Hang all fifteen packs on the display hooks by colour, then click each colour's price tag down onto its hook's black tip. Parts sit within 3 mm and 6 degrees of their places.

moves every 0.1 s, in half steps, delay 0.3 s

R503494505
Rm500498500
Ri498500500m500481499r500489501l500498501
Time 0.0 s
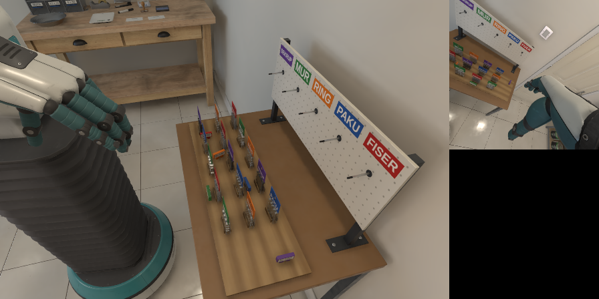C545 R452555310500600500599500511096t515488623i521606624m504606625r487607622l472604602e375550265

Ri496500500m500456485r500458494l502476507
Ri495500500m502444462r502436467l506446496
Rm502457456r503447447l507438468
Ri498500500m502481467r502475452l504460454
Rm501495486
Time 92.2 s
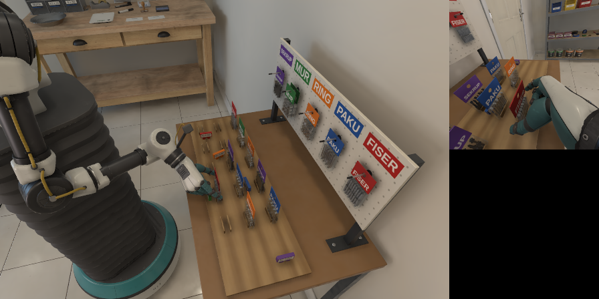C545 R492661368569571517524500403059t515496625i515598625m506544574r490541566l478539559e390622337

Rt500503500i500498500l501500500
Rt501511500i501490500m500500497r500500498l501500498
Rt501518499i502482499r500500497
R501496504t501520498i502480498m500500497l501500497
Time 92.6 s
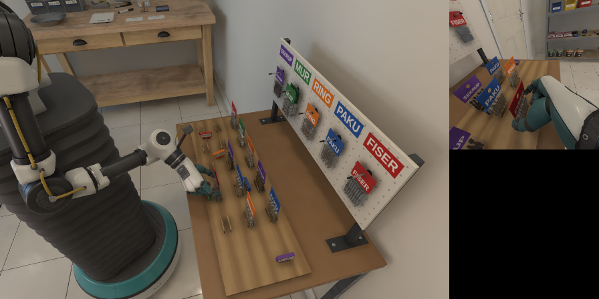C545 R492662368569571517524500403041t515508625i515584625m506544574r490541566l478539559e390622337

R501486504500502500500t501522497i502478497m500500497r500500497
R501472504m500500497r500500497l500500498
R500448502m500500497l500500498
R502426500500500500500m500500497r500500497l500500498
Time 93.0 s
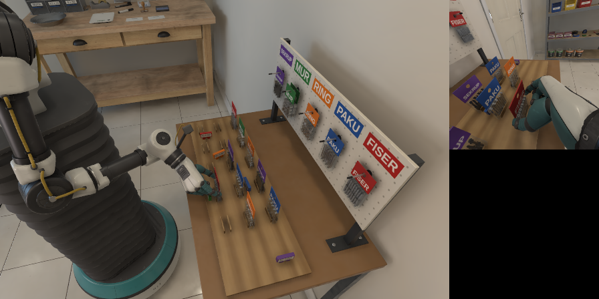C545 R492662368569571517524500403039t515510625i515583626m506544571r490541563l479539557e390622337

R514406496
R531398488m500500497r500501497l500501498
R554408479
R575424470m500500497r499501498l500501498
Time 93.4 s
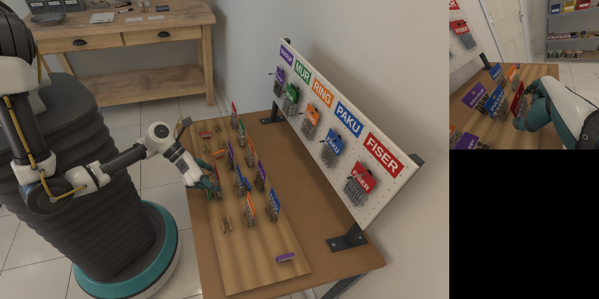C545 R493653368569571517523500403038t515510624i515583626m506544568r490541560l479540555e392622335

R592444461
R599460456
R603470454m500501499r500501499l500501499
R603474454
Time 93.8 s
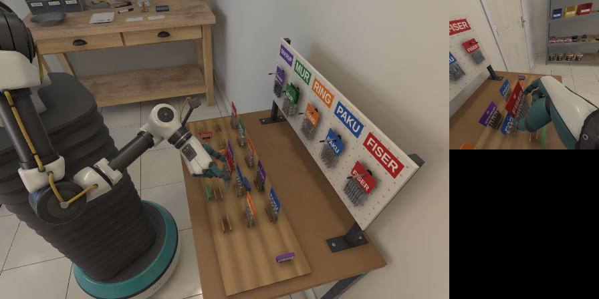C545 R502635363569571517524500403038t515510624i515583626m506544564r490541558l479541552e408616325

R601476454
R603476454
R603478454
R603478454
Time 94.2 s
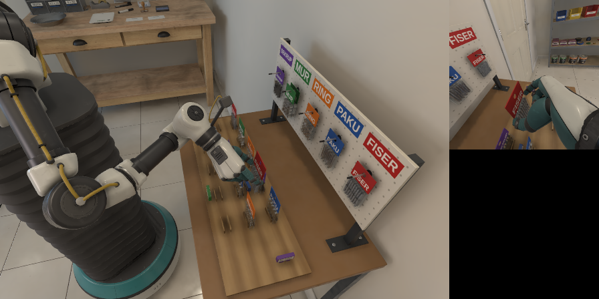C545 R523629354569571517523500403039t515510624i515583626m506544563r490542556l478542551e429599313

R595478457
R589480460
R574484466t503521498r500501499
R559488474
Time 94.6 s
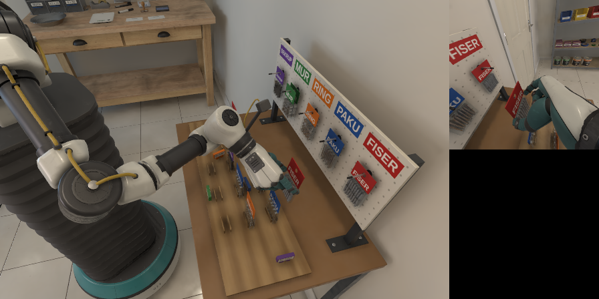C545 R544625344569571517523500403039t515510624i515583626m506545563r490542556l478542551e440590313

R540490482
R527492488
R513494494
R508496499
